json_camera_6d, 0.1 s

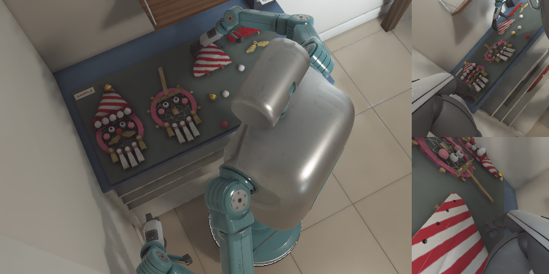R 11 -374 1808, -2 30 95, -96 26 -10, 96, tips 15 -20 119, 21 113 120, 4 114 121. L -140 303 1257, 2 39 92, 29 88 -38, 96, tips 15 12 123, 21 -106 124, 4 -106 125. Base. Camera 1553, -2 -39 -92
{"right": {"position": [0.011, -0.374, 1.808], "rotation": [0.275, 0.918, -0.286, -0.961, 0.256, -0.104], "gripper": 0.096, "thumb": [0.015, -0.020, 0.119], "index": [0.021, 0.113, 0.120], "middle": [0.004, 0.114, 0.121]}, "left": {"position": [-0.140, 0.303, 1.257], "rotation": [0.956, -0.277, 0.095, 0.291, 0.877, -0.382], "gripper": 0.096, "thumb": [0.015, 0.012, 0.123], "index": [0.021, -0.106, 0.124], "middle": [0.004, -0.106, 0.125]}, "base": [0.000, 0.000, 0.000]}

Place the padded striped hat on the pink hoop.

{"right": {"position": [0.010, -0.369, 1.818], "rotation": [0.275, 0.918, -0.285, -0.961, 0.256, -0.104], "gripper": 0.096, "thumb": [0.015, -0.020, 0.118], "index": [0.021, 0.113, 0.121], "middle": [0.004, 0.114, 0.121]}, "left": {"position": [-0.140, 0.303, 1.257], "rotation": [0.956, -0.277, 0.095, 0.291, 0.877, -0.382], "gripper": 0.096, "thumb": [0.015, 0.012, 0.123], "index": [0.021, -0.106, 0.124], "middle": [0.004, -0.106, 0.125]}, "base": [0.000, 0.000, 0.000]}
